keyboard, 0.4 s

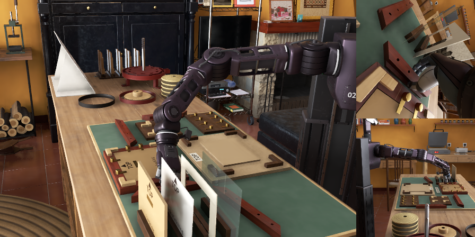R -23 536 894, -26 96 -10, 35 0 -94, 22, tips 12 20 105, 20 55 105, 6 56 105, -8 34 51, -17 33 46. Base. Camera 568, 1 35 94, 100 -2 0

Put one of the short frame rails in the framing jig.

> r7 x16 ring 0 0 -2 little 0 1 -2
